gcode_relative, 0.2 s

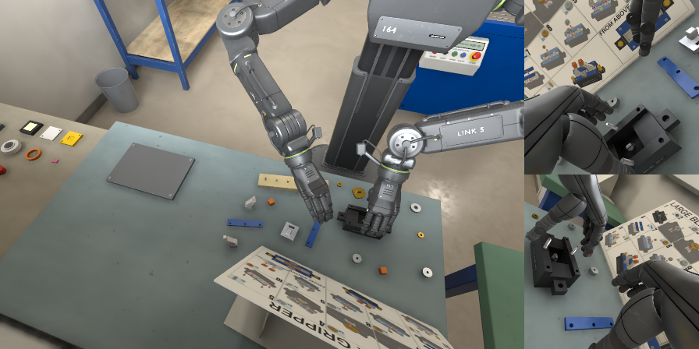R 565 -135 80, 13 18 -98, 69 70 22, 81, tips 13 -10 103, 18 89 104, 3 90 105, -11 90 102, -24 88 86. L 550 -6 61, -1 2 -100, -100 1 1, 78, tips 13 6 105, 18 -84 106, 3 -84 106, -11 -85 102, -24 -84 88. Base. Camera 894 -164 677, -52 -18 -84, -30 95 -1

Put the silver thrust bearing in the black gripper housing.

T2 G91 G1 X0.5 Y0.2 Z4.7 A0.0 B0.0 C0.0 S78.1
